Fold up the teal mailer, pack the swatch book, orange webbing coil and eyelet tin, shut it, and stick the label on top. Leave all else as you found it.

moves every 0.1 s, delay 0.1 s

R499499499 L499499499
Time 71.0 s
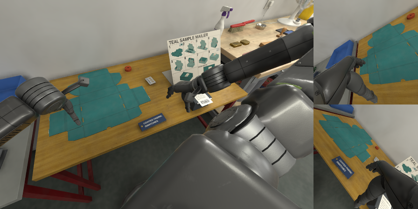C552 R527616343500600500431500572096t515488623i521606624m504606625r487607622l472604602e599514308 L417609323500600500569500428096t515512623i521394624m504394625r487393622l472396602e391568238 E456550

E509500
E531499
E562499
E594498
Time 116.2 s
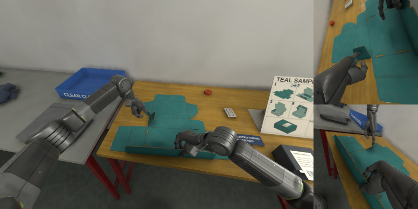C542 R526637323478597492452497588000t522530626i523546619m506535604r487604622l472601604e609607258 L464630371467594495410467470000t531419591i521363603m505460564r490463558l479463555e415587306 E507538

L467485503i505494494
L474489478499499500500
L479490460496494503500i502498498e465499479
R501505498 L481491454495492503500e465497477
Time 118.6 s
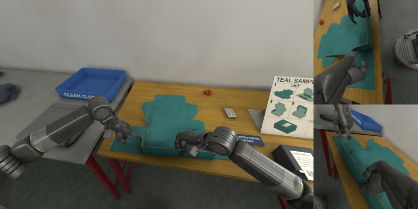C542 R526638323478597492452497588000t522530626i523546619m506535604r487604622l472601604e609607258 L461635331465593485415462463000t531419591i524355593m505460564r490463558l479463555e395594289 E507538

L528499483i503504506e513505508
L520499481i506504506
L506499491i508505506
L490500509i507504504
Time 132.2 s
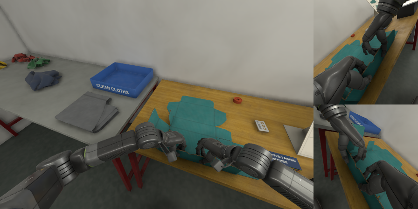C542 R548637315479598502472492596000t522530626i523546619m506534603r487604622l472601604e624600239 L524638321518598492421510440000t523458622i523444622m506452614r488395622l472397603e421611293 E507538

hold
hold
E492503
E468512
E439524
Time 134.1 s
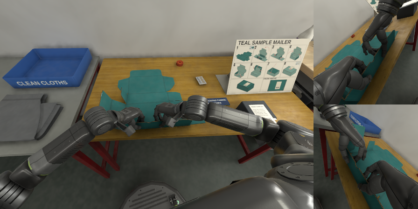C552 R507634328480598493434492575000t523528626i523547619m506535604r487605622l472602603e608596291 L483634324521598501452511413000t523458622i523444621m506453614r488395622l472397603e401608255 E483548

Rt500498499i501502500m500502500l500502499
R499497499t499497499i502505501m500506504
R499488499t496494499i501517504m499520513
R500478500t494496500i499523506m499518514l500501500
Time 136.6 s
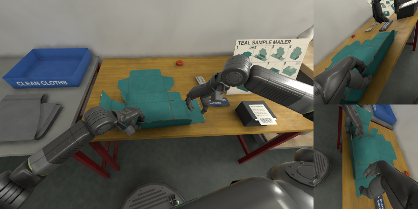C552 R547613331520597486420524555032t515523624i521570625m504570626r487587622l472585609e623568286 L483634324521598501452511413000t524458621i523444621m506453613r488395622l472397603e401608255 E483548

Rr500496500l500496500
Rr500496500l500496500
Rr500495500l500496500
Rt515512500i500513500m499492501r500488500l500487500
Rt516525495i500516501m500485494r497492502l499485500
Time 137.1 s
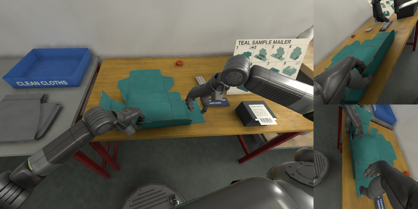C552 R547613331520597486420524555030t519526624i521573626m504568626r487579622l472576609e623568286 L483634324521598501452511413000t524458621i523444621m506453613r488395622l472397603e401608255 E483548

Rt513534485i500516500m501485494r499485497l500485499
Rt505534480i501516498m501486492r500485496l502486498
Rt501530476i502516498m501487492r502485495l504487497
Rt500523480i502516497m500487491r502486494l504488496
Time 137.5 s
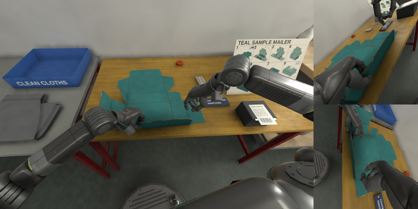C552 R547613331520597486420524555000t531567604i522596625m505548617r487560619l474556608e623568286 L483634324521598501452511413000t524458621i523444621m506453613r488395622l472397603e401608255 E483548

Rt500514486i502516495m500488490r502487493l505489495
Ri502516494m499489489r502487492l504489494
Rt500502498i501515493m501490489r501488491l504489493
Rt500500501i501515492m500491488r501489491l504490492
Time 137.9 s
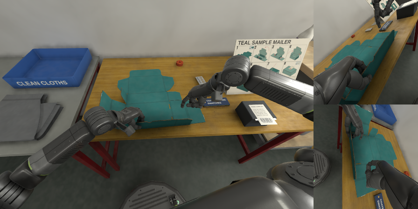C552 R547613331520597486420524555000t532582591i524619617m505531601r490541607l478541600e623568286 L483634324521598501452511413000t524458621i523444621m506453613r488395622l472397603e401608255 E483548

Rt499499500i501514491m501493489r501490490l504491492
Rt503500499i501513491m500496491r501491490l506492492
Ri501511491m500499494r502491489l507495492
R506501495499497498500t502500499i501509491m500500494r501492489l506496492 L500504499
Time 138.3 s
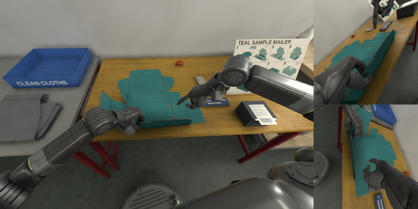C552 R547613331520597486420524555000t534582591i525634607m505526590r491531596l481530590e623568286 L483634324521598501452511413000t524458621i523444621m506453613r488395622l472397603e401608255 E483548

R520504486498493496500t497500500i501508492m500501495r501493488l504497494 L500506499
R531506479497491494500i501506493m500501495r501494489l504499495 L499507499
R534507478497490493500m500501495r500496491l503500496
R530511479497491494500m500501495r500498492l503501497
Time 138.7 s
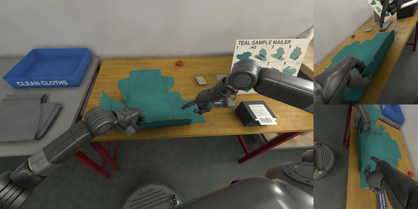C552 R559615324529595486416532544000t531582591i527643598m505527583r492525586l483526581e629558278 L483635324521598501452511413000t525457621i523444621m506453613r488395622l472397603e401608255 E483548

R521518482497493496500m500502495r500499493l502501497
R510524488498495497500m500502496r500500494l502501497
R499529495m500502496r500500494l502501497
R493527507m500502496r499501495l502501496
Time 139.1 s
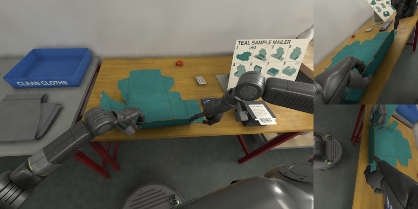C552 R564625318534593485415537537000t531582591i527643597m505530577r492525579l482526576e630554275 L483635324521598501452511413000t525457621i523444621m506453612r488395622l472397603e401608255 E483548

R491519521m500502496r499501495l502501496
R489510528m500502496r499501495l502501496
R484503530m500503496r499501495l502501496
R478499526i499502499m500503496r499502496l502502496
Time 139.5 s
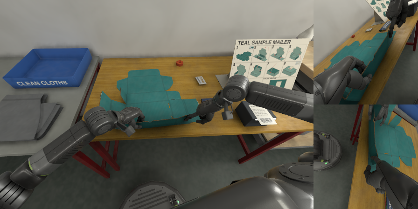C552 R560631328534593485415537536000t531582591i528642598m505533572r492526573l482527571e625568282 L483635324521598501452511413000t526457620i523443622m505454612r488395622l472397603e401608255 E483548

R472498520i498502498m500503496r499502496l502502496 Lt498470481
R468499513i497503496m500503496r499502496l501502496
R467499504i497504495m500503497r499503496l501502496e479519521
R467499495500500500500i499506493m500503497r499503497l501502496e482514517 Lm498509494
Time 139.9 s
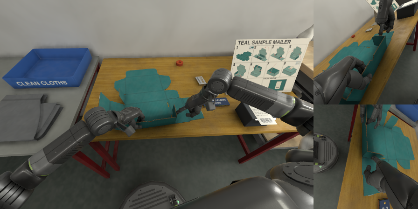C552 R546631334534593485415537537000t531582591i524644596m505538566r491529567l481530565e616579292 L483635324521598501452511413000t526456620i523443622m505454612r488395622l472397603e401608254 E483548

R470499487i503505494m500503498r499503497l501502496 Lt497471482
R476499483i506502497r499503497l501502496
R482499481i509500500m500501499r499503497l501502496
R493499491t501501497i509499500r499503497l500502497
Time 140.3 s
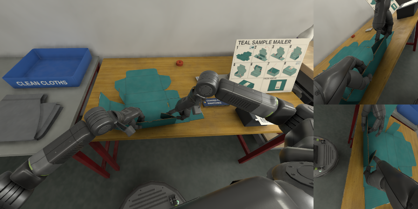C552 R538631328534593485415537537000t530579595i529647592m505540564r491532563l480532560e612583296 L482635324520598501452511413000t526458621i522444621m505455612r488395622l472397603e400608254 E483548

R507500508t503501496i505497503r499503497l500502497
R520500519t504501496i500497504r499503497l500502497
R529499518t502501495i493494507r500503498l500503497
R534499509t499502497i488493507
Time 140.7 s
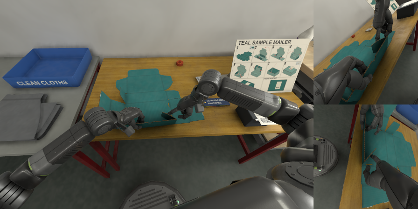C552 R545631333534593485415537537000t533580590i530643597m505540564r490536559l479535556e615580293 L483635324521598501452511413000t526458621i523444621m505455612r488395622l472397603e401608254 E483548

R535499500t498502500i494498502l500502498
R534497503501499501500i500502497
R530492516502498504500i503504497
R529488528502497506500t500500501
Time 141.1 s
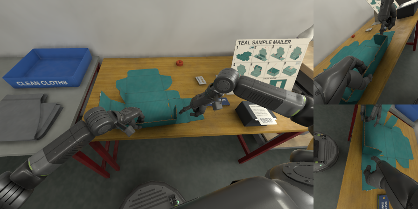C552 R559630337532594487413534536000t532582590i525643597m505540564r491537559l479537555e623571286 L483635324521598501452511413000t526458621i523444621m505455612r488395622l472397603e401608255 E483548

R528486532502496506500i501501499
R522489536503495505500
R511494543506492503500i501502497
R504497548507489502500i501505494
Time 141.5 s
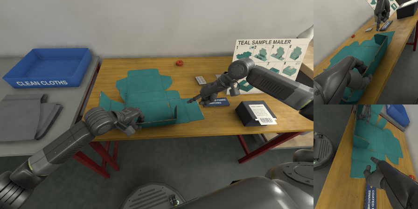C552 R568626353525597494408526530000t532581591i526642599m505540564r491537559l479537555e622572288 L483635324521598501452511413000t526458621i523444621m505455612r488395622l472397603e401608255 E483548

R502498550507488501500
R502498551507487501500i500503496 L500495498
R502498550508487501500i500499500 L500477499
R502503544507489501500 L499461502
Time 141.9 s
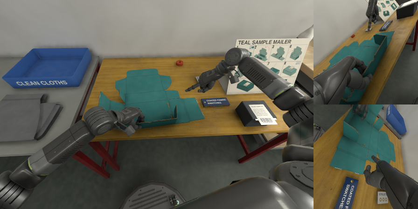C552 R569625375522597508403521514000t532581591i527645595m505540564r491537559l479537555e610579300 L483631324520598501452510413000t526457621i523444622m506455612r488395622l472397603e401607256 E483548

R502513535506492501500i500501498 L498458503
R501522523505494500500 L499459503
R501528510 L500461504m498508493
R499530501 L499470503
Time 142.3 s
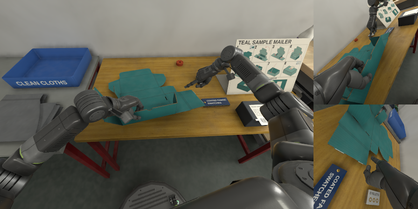C552 R570636386520597516402519507000t532581591i526644597m505540564r491537559l479537555e601583306 L483612326520598501453510413000t527455620i523443622m505457610r488395622l472397603e401600263 E483548

R496530498i501504495e495509499 L499484501t496473483m498507493
R490521497i502504494 Lt495473483
R483509497i502504494
R478501496i503504494
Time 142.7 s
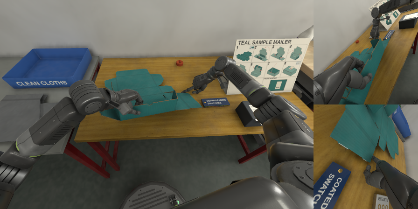C552 R566644386520597516402519507000t532581591i527646594m505540564r491537559l479537555e598586306 L482610326520598500452510413000t527455620i522443622m505458609r488395622l472397603e401598265 E483548

R476498496
R482498497i502504494 L500508498
R491498498i501503495 L500522495
Ri500501499 L500533494
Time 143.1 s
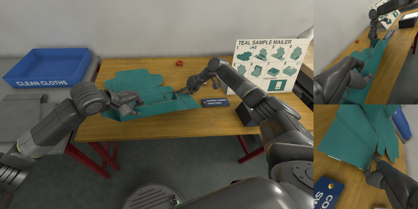C552 R559643385520597516402519507000t532581591i529651587m505540564r491537559l479537555e597587307 L483615326520598500452510413000t527455620i523443622m505458609r488395622l472397603e401600263 E483548

Ri498498503 L500535493500499500500
R498496498i498495508 L500532494
R494490495499501500500i498491512 L499527496
R491484492498504499500i500491511 L499524498
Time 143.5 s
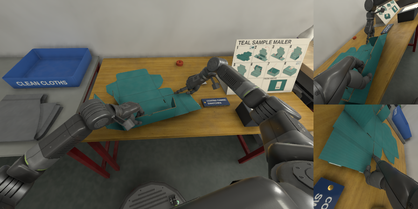C552 R558642385520597515402519508000t532581591i526645595m505540564r491537559l479537555e597587306 L483629324520598500453510412000t528455620i522443622m504459608r488395622l472397603e401606256 E483548

R489478489497507497500i500497503 L499523498m498506494
R485476487496509496500i501501498 L500518498500500500500m498507493
R482478486495510495500 L500508498m498507492
R479483485494511495500i500502498 Lm498507493
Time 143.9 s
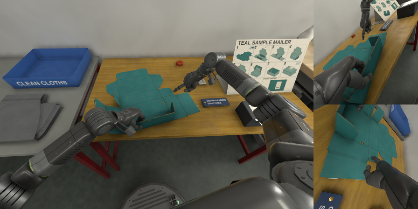C552 R552633380527596507405526518000t532581591i527642598m505540564r491537559l479537555e598584308 L483635324521598502453511413000t528455620i522443622m504460607r488395622l472397603e401609254 E483548

R476487485493511496500i500501499 Lm497507492
R475491485493511496500
R474495486494511496500
R473501487494510497500
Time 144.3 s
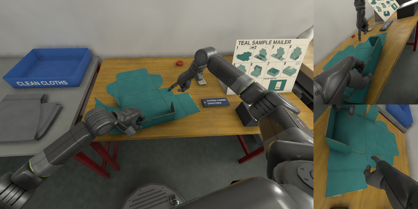C552 R542629373533594493411534531000t532581591i527643597m505540564r491537559l479537555e594584311 L483635324521598501453511413000t528455620i522443622m503461605r488395622l472397603e401609254 E483548

R473507489495508498500
R477512492497505498500e487504505
R481516495
R494506499
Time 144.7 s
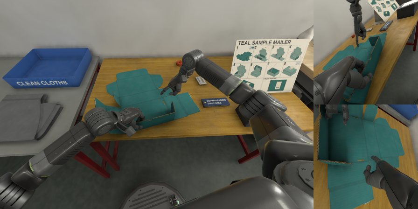C552 R533634369535593485415538536000t532581591i527643597m505540564r491537559l479537555e588586313 L483635324521598501453511413000t528455620i522443622m503461605r488395622l472397603e402609254 E483548

R510489502501499501500
R524475507503496502500
R530475510505492503500
R533480513506489504500
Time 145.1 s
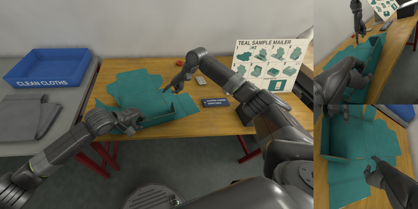C552 R541627372533594491412534532000t532581591i527643597m505540564r491537559l479537555e594583311 L483635324521598501453511413000t528455620i522443622m503461605r488395622l472397603e401609254 E483548

R535484516507488504500
R529488513505491503500
R514494506
R503498501501499500500
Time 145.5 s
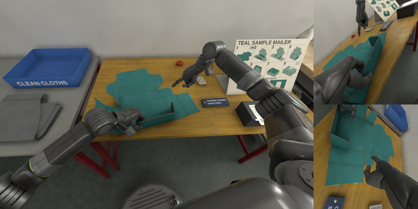C552 R552623378529596502407528523000t532581591i527643597m505540564r491537559l479537555e599580309 L483635324521598501453511413000t528455620i522443622m503462605r488395622l472397603e401609254 E483548

hold
hold
R496490493498493497500
R493481488496485495500
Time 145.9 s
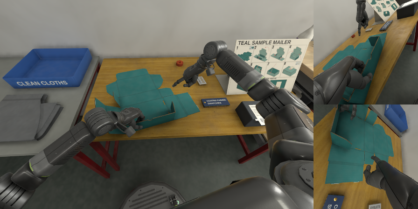C552 R551621377531595503406530519000t532581591i527643597m505540564r491537559l479537555e599580309 L483635324521598501453511413000t528455620i522443622m503462605r488395622l472397603e401609254 E483548

R491477485495483494500
R491478483495483493500
R488479476496483492500
R484481468497485491500
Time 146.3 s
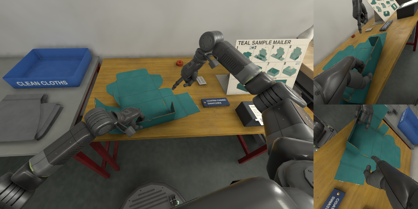C552 R547612369539592506408539492000t532581591i527643597m505540564r491537559l479537555e595576313 L483635324521598501453511413000t528455620i522443622m503462605r488395622l472397603e401609254 E483548

R481486460499489490500
R480493456500493491500
R483506461501495493500
R488520471501497495500
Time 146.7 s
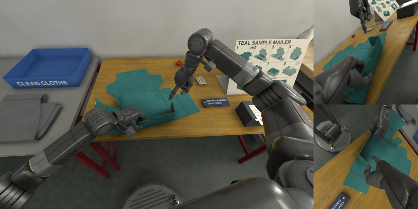C552 R539611351551585513417552480000t532581591i527643597m505540564r491537559l479537555e595577313 L483635324521598501453511413000t528455620i522443622m503462605r488395622l472397603e402609254 E483548

R494530484 L500503499
R498533493e504510494 L500501499
R502524492
R505511486499501500500
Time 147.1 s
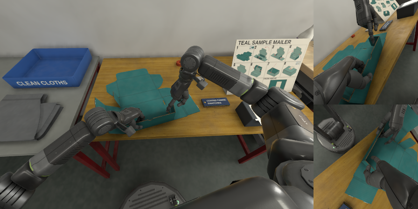C552 R539622347552585512418553480000t532581591i527643597m505540564r491537559l479537555e597581310 L483635324521598501453511413000t528455620i522443622m503462605r488395622l472397603e402609254 E483548

R505502483500504500500
R505499484500507500500
R504499485500507500500
R504499484500507500500i504500500 L499501500
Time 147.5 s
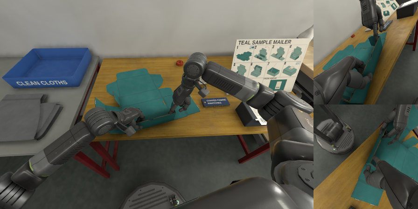C552 R541622340553585508416553487000t532581591i524643597m505540564r491537559l479537555e602581307 L483635323521598501453511413000t528455620i522443622m503463604r488395622l472397603e401609254 E483548

R504499484499507500500i507500500
R503499483499508500500i510500499
R502499483500507500500i512500499
R502499484500506500500i512500499
